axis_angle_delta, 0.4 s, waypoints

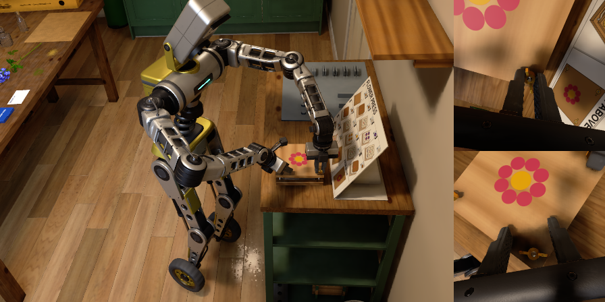R 429 23 73, 19 63 -75, 95 -30 0, 46. L 553 70 74, 0 0 -100, 84 54 0, 13. Base. Camera 970 -1070 1253, -44 60 -67, 84 53 -8

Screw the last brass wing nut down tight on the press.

right position: 0.0 -0.1 -0.9; rotation: -0.95 0.30 -0.12 0.9
left position: 0.0 0.0 -0.1; rotation: 0.00 0.00 -1.00 17.3; gripper: 0.0
base: 0.0 0.0 0.0
